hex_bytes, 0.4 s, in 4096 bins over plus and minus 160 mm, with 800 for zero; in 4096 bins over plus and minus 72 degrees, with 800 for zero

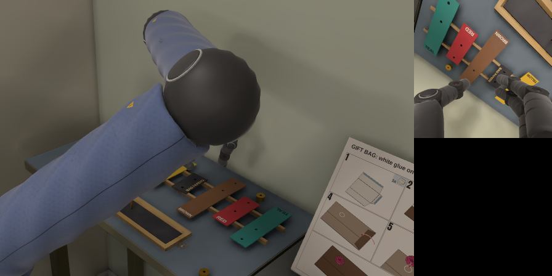R 25 667 1104, 16 97 18, -98 13 15, 55, tips 0 -39 177, 15 38 178, -15 38 178. Base. Camera 775, 2 48 87, 100 -4 0

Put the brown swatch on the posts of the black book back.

8A77938CB7C98A19B7A40800800800800800800800800800800800800
